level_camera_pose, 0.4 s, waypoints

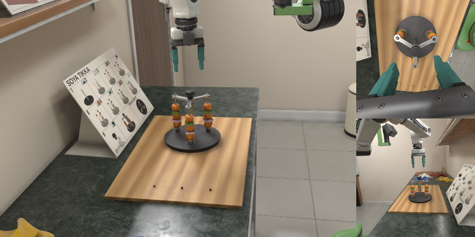R 9 397 1300, 0 100 0, 99 0 11, 70. Base. Camera 1494, -2 41 91, 100 6 0
R502599575500600500599500511070 B500500500

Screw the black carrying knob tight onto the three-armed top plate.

R503597575500600500599500511070
